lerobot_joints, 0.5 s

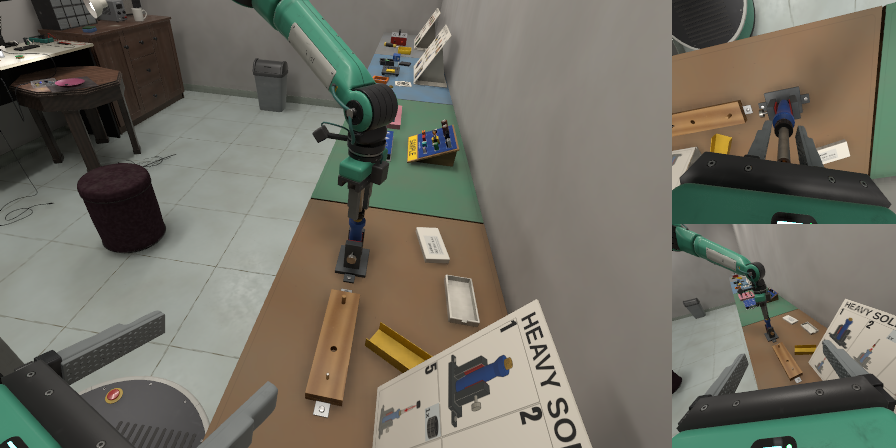R joints 1 7 1 128 -113 79 -46, 484 -97 316, 40 87 -30, 91 -41 5, 110. L joints 86 54 -114 93 -94 63 -164, 586 366 155, 0 0 -100, 42 91 0, 36. Torso joints 800. Camera 591 -228 564, -7 79 -61, 99 13 5
{"right_j1.pos": 1.1, "right_j2.pos": 7.3, "right_j3.pos": 0.7, "right_j4.pos": 127.9, "right_j5.pos": -113.4, "right_j6.pos": 79.4, "right_j7.pos": -46.3, "right_grip.pos": 100, "left_j1.pos": 86.0, "left_j2.pos": 53.9, "left_j3.pos": -114.0, "left_j4.pos": 92.7, "left_j5.pos": -93.9, "left_j6.pos": 63.0, "left_j7.pos": -164.5, "left_grip.pos": 32, "t1.pos": 799.7}

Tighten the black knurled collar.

{"right_j1.pos": 0.9, "right_j2.pos": 7.3, "right_j3.pos": 0.7, "right_j4.pos": 127.8, "right_j5.pos": -113.3, "right_j6.pos": 79.2, "right_j7.pos": -46.6, "right_grip.pos": 100, "left_j1.pos": 85.5, "left_j2.pos": 54.0, "left_j3.pos": -113.4, "left_j4.pos": 92.7, "left_j5.pos": -94.7, "left_j6.pos": 63.1, "left_j7.pos": -146.6, "left_grip.pos": 30, "t1.pos": 801.5}
